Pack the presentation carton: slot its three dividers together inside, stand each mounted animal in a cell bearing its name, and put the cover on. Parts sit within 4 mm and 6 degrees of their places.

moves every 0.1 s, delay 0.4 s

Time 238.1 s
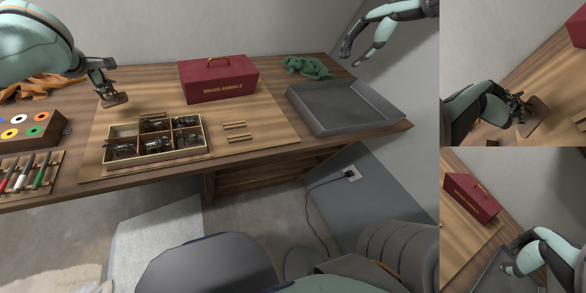C556 R577539339500600500477500597024t513521605i517557605m504558605e624520260 L422572340497600507542508409006t513472604i518454605m503452605e383540260

L510507482499504500500
L504509492499502499500
L501507497
hold
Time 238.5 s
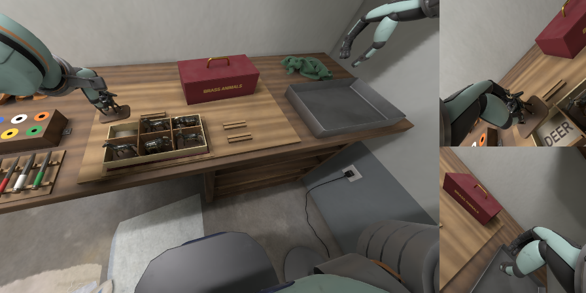C556 R577539339500600500477500597024t513521605i517557605m504558605e624520261 L432567322498600508527508404006t513472604i518454605m503452605e378535253

hold
hold
L501499500500500504500
L501502500501500507500
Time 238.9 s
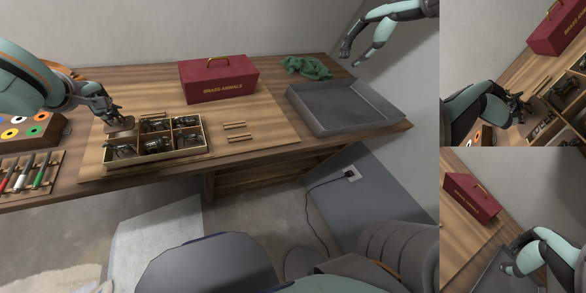C556 R577539339500600500477500597024t513521605i517557605m504558605e624520261 L435571317499600507523507403006t513472604i518454605m503452605e377536251

L501507500501501506500
L501512499501501504500
L500517498501500502500
L500519498
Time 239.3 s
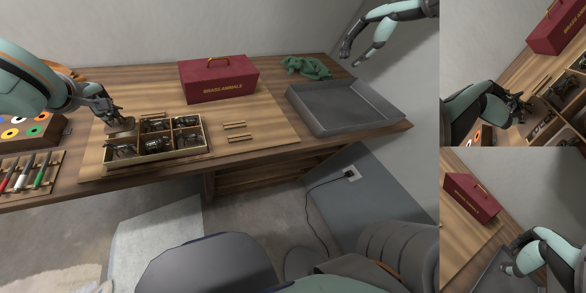C556 R577539339500600500477500597024t513521605i517557605m504558605e625520261 L435571317496600507523508403006t513472604i518454605m503452605e378536253

L500518499
L500516499
L500512498
L500507498
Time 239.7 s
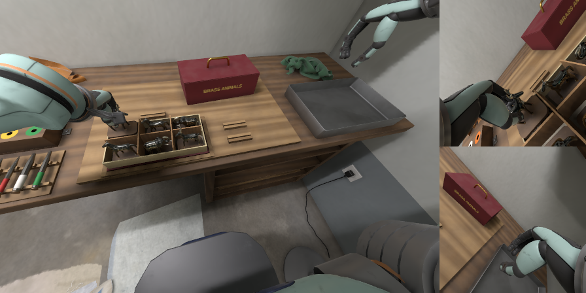C556 R577539339500600500477500597024t513521605i517557605m504558605e624520261 L435577318490599509522511403006t513472604i518454605m503452605e379539254

L500503499
hold
hold
hold
